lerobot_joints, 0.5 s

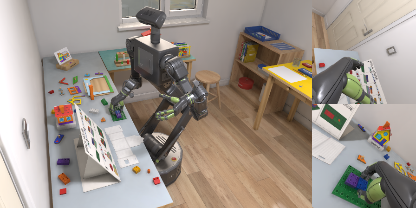R joints -6 3 -49 125 -37 -99 56, 306 -39 29, 2 3 -100, 94 -34 1, 26, tips 14 25 124, 24 65 125, 6 66 125, -10 43 56, -22 42 51. L joints -10 39 69 121 88 -80 82, 351 467 387, 67 -74 -5, -68 -64 35, 96, tips 15 12 123, 21 -106 124, 4 -106 125, -13 -107 122, -28 -104 102. Torso joints 396. Base. Camera 1038 1274 1109, -53 -64 -56, -79 62 3
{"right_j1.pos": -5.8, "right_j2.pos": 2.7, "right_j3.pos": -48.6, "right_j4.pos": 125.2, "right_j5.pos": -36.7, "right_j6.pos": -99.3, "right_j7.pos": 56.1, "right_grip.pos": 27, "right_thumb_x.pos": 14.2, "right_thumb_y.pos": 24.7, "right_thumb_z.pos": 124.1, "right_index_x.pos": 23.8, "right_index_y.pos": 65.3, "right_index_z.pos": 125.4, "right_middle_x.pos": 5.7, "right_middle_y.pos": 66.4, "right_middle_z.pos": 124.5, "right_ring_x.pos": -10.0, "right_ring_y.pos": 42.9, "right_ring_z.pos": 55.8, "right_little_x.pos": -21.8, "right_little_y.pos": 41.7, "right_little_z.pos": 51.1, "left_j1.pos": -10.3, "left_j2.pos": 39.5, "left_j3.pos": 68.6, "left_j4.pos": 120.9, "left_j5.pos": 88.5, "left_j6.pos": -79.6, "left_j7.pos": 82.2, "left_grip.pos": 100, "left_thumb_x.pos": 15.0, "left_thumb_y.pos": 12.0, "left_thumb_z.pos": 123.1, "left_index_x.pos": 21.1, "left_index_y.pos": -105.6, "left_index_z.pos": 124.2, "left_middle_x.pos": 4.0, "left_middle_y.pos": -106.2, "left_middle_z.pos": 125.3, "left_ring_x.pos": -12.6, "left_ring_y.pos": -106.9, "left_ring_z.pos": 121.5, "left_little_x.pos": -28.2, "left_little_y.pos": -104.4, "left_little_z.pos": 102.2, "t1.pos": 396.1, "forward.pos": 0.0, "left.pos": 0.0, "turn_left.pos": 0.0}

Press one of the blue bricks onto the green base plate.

{"right_j1.pos": -5.8, "right_j2.pos": 3.9, "right_j3.pos": -48.8, "right_j4.pos": 123.7, "right_j5.pos": -35.9, "right_j6.pos": -97.9, "right_j7.pos": 57.8, "right_grip.pos": 11, "right_thumb_x.pos": 19.3, "right_thumb_y.pos": 60.8, "right_thumb_z.pos": 110.1, "right_index_x.pos": 20.9, "right_index_y.pos": 46.2, "right_index_z.pos": 118.3, "right_middle_x.pos": 5.7, "right_middle_y.pos": 51.4, "right_middle_z.pos": 118.6, "right_ring_x.pos": -10.1, "right_ring_y.pos": 43.2, "right_ring_z.pos": 55.6, "right_little_x.pos": -21.3, "right_little_y.pos": 41.3, "right_little_z.pos": 51.4, "left_j1.pos": -10.3, "left_j2.pos": 39.5, "left_j3.pos": 68.5, "left_j4.pos": 120.9, "left_j5.pos": 88.4, "left_j6.pos": -79.6, "left_j7.pos": 82.2, "left_grip.pos": 100, "left_thumb_x.pos": 15.0, "left_thumb_y.pos": 11.9, "left_thumb_z.pos": 123.1, "left_index_x.pos": 21.1, "left_index_y.pos": -105.6, "left_index_z.pos": 124.2, "left_middle_x.pos": 4.0, "left_middle_y.pos": -106.2, "left_middle_z.pos": 125.3, "left_ring_x.pos": -12.6, "left_ring_y.pos": -106.9, "left_ring_z.pos": 121.5, "left_little_x.pos": -28.2, "left_little_y.pos": -104.4, "left_little_z.pos": 102.2, "t1.pos": 396.1, "forward.pos": -0.1, "left.pos": 0.0, "turn_left.pos": 0.0}
